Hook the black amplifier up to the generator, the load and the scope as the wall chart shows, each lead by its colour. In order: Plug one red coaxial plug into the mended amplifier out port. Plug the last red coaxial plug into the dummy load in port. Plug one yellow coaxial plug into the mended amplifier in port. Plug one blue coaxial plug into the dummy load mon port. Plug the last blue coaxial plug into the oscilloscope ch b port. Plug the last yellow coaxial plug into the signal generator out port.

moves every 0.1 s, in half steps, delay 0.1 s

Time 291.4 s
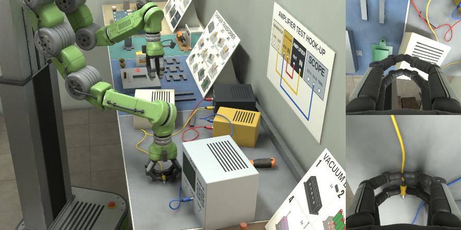C529 R495755597501600501599499517000t518491630i518506631m482511629r482487629e428683633 L486716716505598483530482406000t518505642i518496643m482496642r482505642e415685749

Lt500494496i500513493m500512494r500488494
Lt500500499i500504498m500503499r500497499
R492490507t500511493i500483489m500486492r500514492 L499500498t500505501i500496502m500496502r500504502
R486468512t500517488i500475480m500478485r500523485 L499500496m500496502r500504502
R474452531500490500500t500519485i500472476m500475481r500525481 L499498493
R449452563500476500500t500519485r500525482 L499498490t500494498i500509496m500509496r500491496
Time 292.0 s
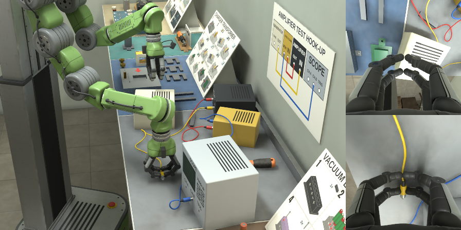C529 R493749600500600501598499520000t518492631i518506631m482510629r482488629e424685636 L486716714505598483530482406002t518511643i518493645m482492644r482509644e416685749

R432462586500464500500t500519485r500525482 L501500486t500481491i500526484m500526484r500474485
R424476596500454500500i500472476 L501500483t500471483i500538470m500538471r500461471
R424486596501446502500 L504502478t500477486i500532476m500532476r500467477
R423490594500440503500 L506502473t500484491i500524484m500524485r500476485
R423490594500438503500m500475482 L506504471t500491495i500516491m500515492r500485492
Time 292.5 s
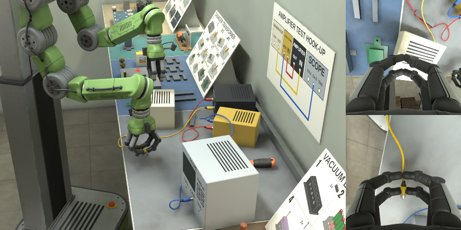C529 R473743624501600500580500560000t518492631i518506631m482510629r482489628e401690650 L487716709505598483530483406000t518506642i518496643m482496642r482505642e419685747

R424490596501434502500 L505504469t500498498i500506497m500506497r500494497
R423492597503432500500 L503506470t500505502i500496502m500496502r500504502
R424492599503434500500 L505506472r500504502
R430492602501436502500 L505506472t500504501
R437492604500438500500 L505508472500500500500t500494497i500509496m500509496r500492496
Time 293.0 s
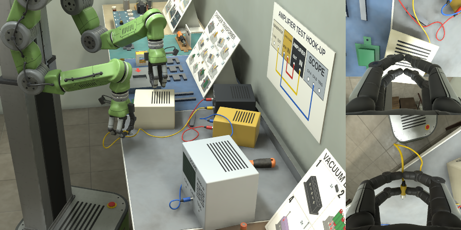C529 R454740651500600500531500595000t518492631i518506631m482510629r482489628e377687652 L489718701505598483530483406002t518511644i518493645m482492644r482509644e423686745

R446494608501444502500 L503510473t500481490i500526483m500526484r500474484
R459498614501452502500 L506508476t500471482i500538469m500538470r500462470
R474504613503462500500 L504508480t500477486i500532476m500532476r500467477
R489512606503476500500 L504506483t500484491i500524484m500524485r500476485
R505522581503488500500 L501506489t500491495i500515491m500515492r500485492
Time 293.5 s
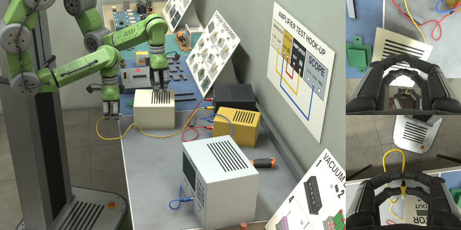C529 R445741680501600499493501600000t518492631i518506631m482510629r482489628e378687643 L490721694505599484530483406000t518506642i518496643m482496642r482505642e426687743

R519532549 L499504493t500498499i500506498m500506498r500494498
R520528523 L500500497t500505502i500496502m500496502r500504502
Lm500496502r500504502
hold
Lt500494497i500508496m500508496r500491496
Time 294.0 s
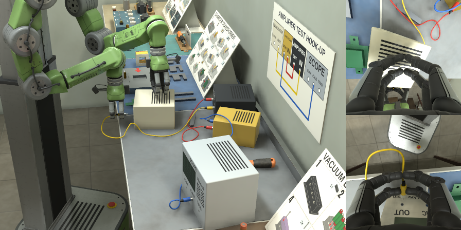C529 R448746686501600500491500600000t518492631i518506631m482510629r482489628e383689645 L491721693505598483530483406002t518511644i518493645m482492644r482509644e427687742

Lt500481490i500526484m500526484r500474484
R498500501 Lt500471482i500538470m500538470r500461471
Lt500477486i500532476m500533476r500468477
R498500501 Lt500484490i500524484m500524484r500476484
Lt500491495i500515492m500515492r500485492
Lt500498498i500506497m500506497r500494497
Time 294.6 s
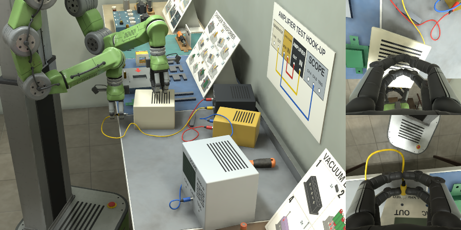C529 R448746686501600500491500600000t518492631i518506631m482510629r482489628e383689645 L491721693505598483530483406000t518506643i518496643m482495643r482505642e427687742

R498500501 Lt500505501i500496502m500496502r500504502
Li500496502r500504502
Lt500503501i500496502
Lt500494498i500508496m500509496r500492496
Lt500481491i500526484m500526484r500474484
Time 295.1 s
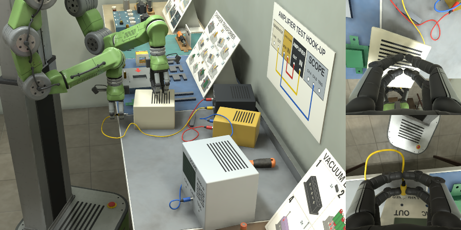C529 R448746687501600500491500600000t518492631i518506631m482510629r482489628e383689645 L491721693505598483530483406001t518510644i518494645m482493644r482508644e427687742

Lt500471482i500538469m500538470r500462470
Lt500477486i500532476m500532476r500467477
Lt500484491i500524484m500524485r500476485
Lt500491495i500515492m500515492r500485492
Lt500498499i500506498m500506498r500494498
Lt500505501i500496502m500496502r500504502
Lt500504501i500496502m500496502r500504502
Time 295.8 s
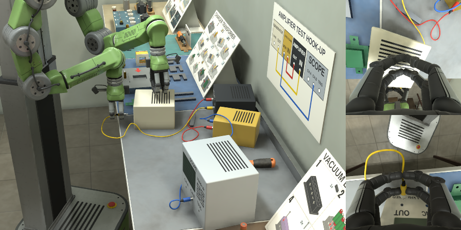C529 R448746687501600500491500600000t518492631i518506631m482510629r482489628e383689645 L491721693505598483530483406000t518508643i518496644m482494643r482507643e427687742

Lt500503501
Lt500492497i500511494m500512494r500488494
Lt500479489i500529481m500529481r500471482
Lt500471482i500538470m500537470r500462471
Lt500479487i500529479m500529479r500471479
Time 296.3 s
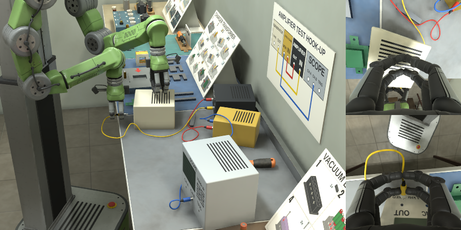C529 R448746687501600500491500600000t518492631i518506631m482510629r482489628e383689645 L491721693505598483530483406000t518507643i518497643m482496642r482505642e427687742

Lt500486492i500520487m500520487r500480487
R500500500500500503500 Lt500493496i500512494m500511494r500489494
R514502501498504504500 Lt500501500i500502500m500501500r500499500
R525502502498508504500 Lt500505501i500496502m500495502r500505502
R523502501 Lt500504501i500496502
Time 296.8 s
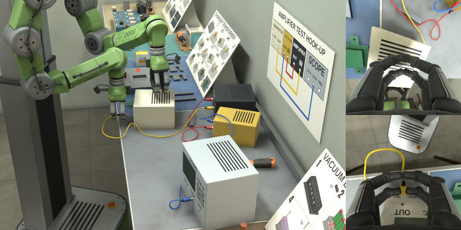C529 R451746687498600500494500600000t518492631i518506631m482510629r482489628e386690648 L490721693505598483530483406000t518509643i518495644m482494643r482507643e427687742

R514500501 L498502501
R513500499 L497514500t500488495i500516491m500517491r500483491
R514498501 L497526500t500475486i500533476m500533477r500467477
R517496501 L497532500t500472483i500537470m500537471r500463472
R520496501 L497530500t500481488i500527480m500527481r500473481
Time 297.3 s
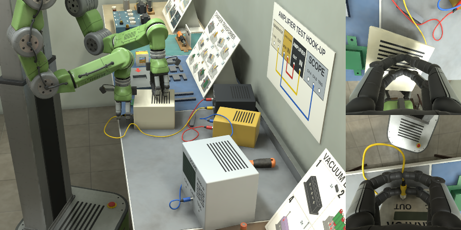C529 R455746687497600500494500600000t518492631i518506631m482510629r482489628e389690650 L490726693505599484530483406000t518506642i518497642m482496642r482505642e426688743

R523494501 L497518500t500488493i500519489m500519489r500481489
R525492502 L497518500t500484492i500522487m500522487r500477487
R524494500 L496518498t500474484i500534474m500534475r500465475
R521496500 Lt500473484m500535475r500464475
R516498500 Li500535474
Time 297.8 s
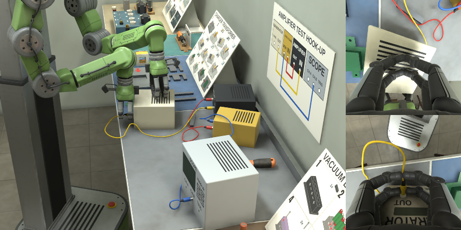C529 R456746687497600500494500600000t518492631i518506631m482510629r482489629e391690651 L490726693507598483530482406000t519507643i518497642m482496641r482505642e425688743

R514498501t500520485 L497512500t500473484m500536475r500463475
R506500500 L499488498i500536473r500463474
R497500500 L500466500t500472483m500537474
R497500500i500471475 L504466499i500538471m500538472r500462472
Rr500525482 Lt500473483
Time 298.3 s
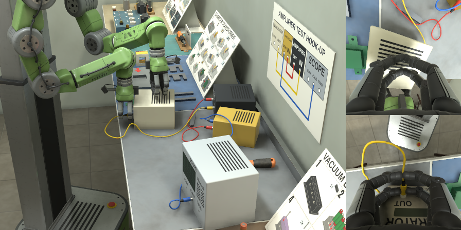C529 R456746687498600500494500600000t518493631i518506631m482510629r482489629e390690650 L491721693505598483530483406000t519505643i518496644m482496644r482505643e427687742

Lm500538471
Rt500520484 Li500539470r500461471
Lt500473483i500540470m500539471
hold
R496500501 Lt500476485i500536474m500535475r500465475
R493500501 Lt500482489i500528482m500527482r500472482
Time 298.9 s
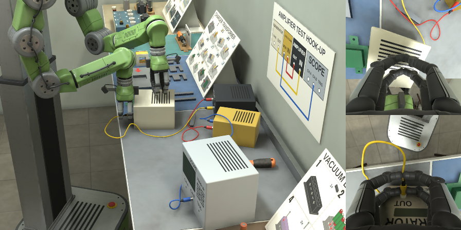C529 R456746687498600500494500600000t518493631i518506631m482510629r482489629e390690650 L491721693505598483530483406000t519505644i518496645m482496644r482505644e427687742

Lt500489493i500519489m500519489r500481489
Lt500495497i500510495m500509495r500490495
Lt500502500i500499500m500499500r500501500
Lt500502500m500499500r500501500
Li500499500
Rt500516487i500475479m500478485r500522485
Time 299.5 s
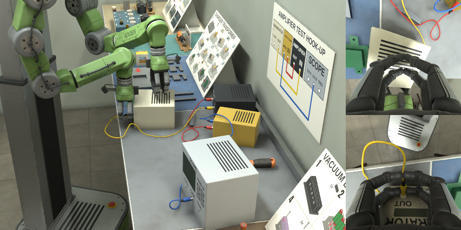C529 R456746687498600500494500600000t518493631i518506631m482510629r482489629e390690650 L491721693505598483530483406000t519509645i518494645m482494645r482508645e427687742

Rt500505494i500490491m500490494r500510494 Lt500487493i500518489m500518489r500482489
Rt500492499i500508498m500504501r500496501 Lt500477485i500532476m500532476r500467476
Rt500488500i500514500m500509502r500492502 Lt500473481i500536470m500537469r500463470
Rt500487501i500516501m500510502r500491502 Lt500481487i500528480m500528479r500472480
Rt500493500i500510501m500509501 Lt500488493i500519488m500519488r500480488
Rt500498500i500504500m500503500r500497500 Lt500495496i500510494m500510494r500489494
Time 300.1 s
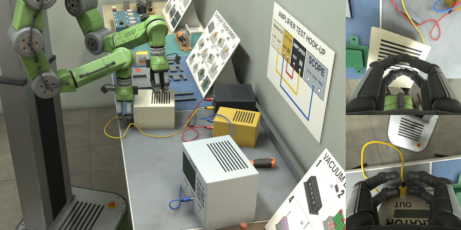C529 R455746687498600500494500600022t518480631i518518631m482518630r482481631e389690650 L490721693505598483530483406000t519506643i518497643m482496643r482505643e427687742

Rt500501500r500501500 Lt500501500i500502500m500502499r500498499
R496486501r500501500 L498490501t500504500i500497501m500498500r500502500
R490468501 L497474503t500513502i500485503m500486502r500514502
R481448493t500494500i500506500m500505500r500494500 L498460507t500523503i500473504m500474504r500525504
R468434485500500497500t500492500i500508500m500508500r500492500 L500452516t500522502i500473503m500474503r500525503
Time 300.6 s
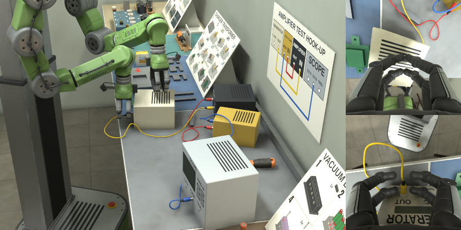C529 R454742687498600500494500600024t518480631i518520630m482520630r482480631e388689649 L491718694505598483530483406010t519515644i518490645m482489644r482512644e428686742

R473432463500502497500 L502456533t500513501i500482501m500483501r500516501
R489440433e483492493 L506464553t500503500i500493500m500494500r500506500e491466514
R506450413498504501500e490504504 L508476567i500499500e482462519
R517460408498510501500e498506510 L511488573t500498501i500502500m500502500r500499500e479468518
R525466404498514501500 L512494574t500498501r500498500
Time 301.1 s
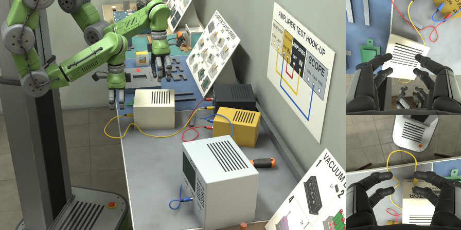C529 R451726671500600501497499600039t518472631i518528630m482528630r482472631e382688649 L492708706505598483530482406047t519532646i518468647m482468647r482532646e425678745

R530468401498516501500 L511496576m500502500
R533470404497516500500 L508496570i500502499r500498500
R537470409497514500500 L509496562t500499500m500502500
R534472420497510500500 L508498552t500499500i500501500
R528476435 L504498541r500499500
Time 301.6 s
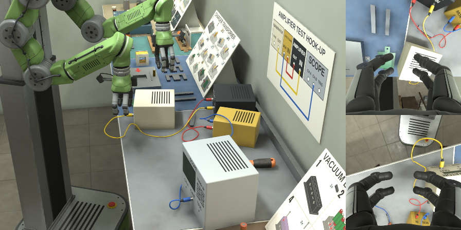C529 R461717646499600501510499599040t518472631i518528630m482528630r482472631e391681652 L496707725505598483530482406043t519530647i518471646m482471647r482530646e422675747

R518484457497502500500 L502498527t500499500r500499500
L501498513t500499500i500501500m500501500r500498500
hold
hold
hold
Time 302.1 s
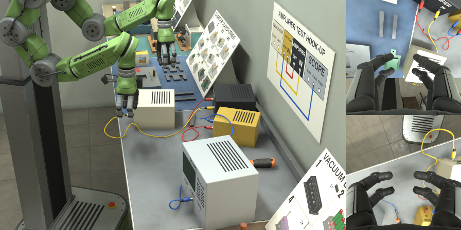C529 R464715638499600500512500599040t518472631i518528630m482528630r482472631e394680652 L496707730505598483530483406041t519528647i518471647m482472646r482528646e422674747

L497500500
hold
hold
hold
hold
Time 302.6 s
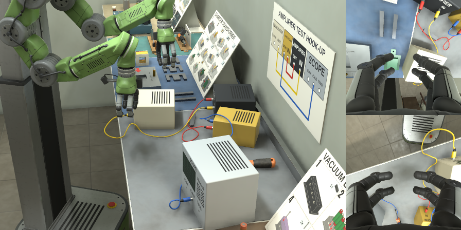C529 R464715638499600500512500599040t518472631i518528630m482528630r482472631e394680652 L496707730505598483530483406041t519528647i518471647m482472646r482528646e422674747

hold
hold
hold
hold
hold
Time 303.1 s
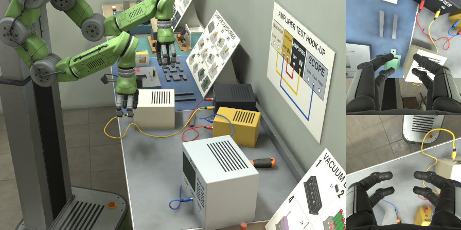C529 R464715638499600500512500599040t518472631i518528630m482528630r482472631e394680652 L496707730505598483530483406041t519528647i518471647m482472646r482528646e422674747

done
